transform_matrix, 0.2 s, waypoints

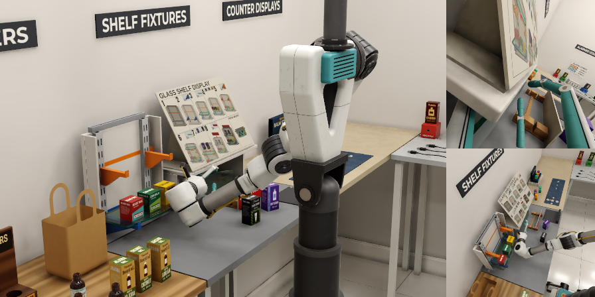R 644 -392 104, 30 -95 -10, -95 -30 -7, 41, tips 0 -28 199, 23 13 199, -23 13 198. Base. Camera -739 1393 837, 57 -77 -27, -80 -59 -1
matrix: -0.040 -0.952 0.304 0.644 -0.119 -0.297 -0.947 -0.392 0.992 -0.074 -0.101 0.104; gripper: 0.041; thumb: 0.000 -0.028 0.199; index: 0.023 0.013 0.199; middle: -0.023 0.013 0.198
base: 0.000 0.000 0.000

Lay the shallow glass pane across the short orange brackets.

matrix: -0.065 -0.947 0.315 0.649 -0.184 -0.299 -0.936 -0.397 0.981 -0.119 -0.154 0.096; gripper: 0.036; thumb: 0.000 -0.025 0.200; index: 0.021 0.012 0.199; middle: -0.021 0.012 0.199
